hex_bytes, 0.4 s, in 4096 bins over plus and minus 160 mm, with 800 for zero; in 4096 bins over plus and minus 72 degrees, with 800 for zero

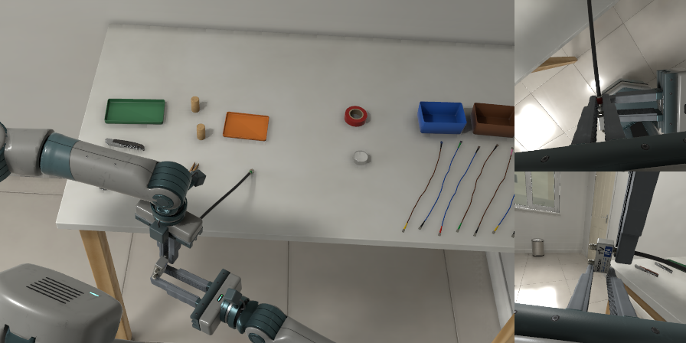R -159 1283 710, -87 9 48, 48 1 87, 24. L -141 1238 735, -7 100 3, 87 7 -48, 11. Camera 1383, 3 79 61, 100 -4 0

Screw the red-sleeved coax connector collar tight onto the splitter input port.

8017FD805801800800FFC7F580B7F736B7FC808F0E
